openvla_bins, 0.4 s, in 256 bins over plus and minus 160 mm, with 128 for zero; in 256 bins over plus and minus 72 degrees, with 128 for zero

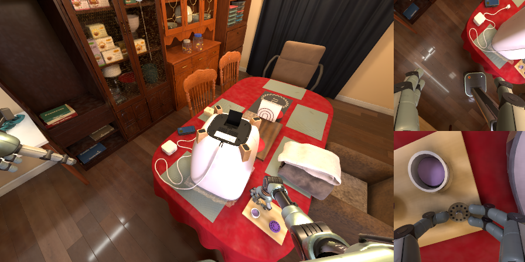R 360 414 888, 0 70 72, -54 -61 59, 31, tips 0 -26 129, 12 23 130, -12 22 130. L -407 82 394, 4 50 87, 100 -6 -1, 126, tips 0 75 145, 12 -74 147, -12 -74 147. Base. Camera 930, 0 -70 -71

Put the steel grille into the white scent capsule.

127 127 126 128 128 128 32 128 132 127 128 125 127 128 126 127 128 128 128 128 128 128 255 128 128 128 128 128 128 128 128 128 128 128 128
